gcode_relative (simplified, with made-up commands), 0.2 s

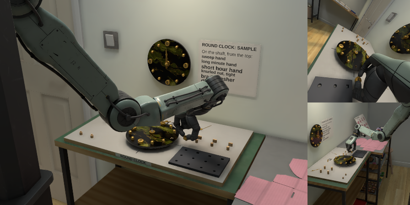R 538 -319 916, 0 -1 -100, 68 73 0, 7, tips 23 37 129, 24 72 130, 8 54 75, -13 51 67. Base. Camera -572 -467 1517, 90 22 -38, 23 -97 -2

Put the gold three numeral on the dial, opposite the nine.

G91 G1 X4.1 Y9.9 Z-0.5 A-0.1 B0.0 C8.1 S0.0
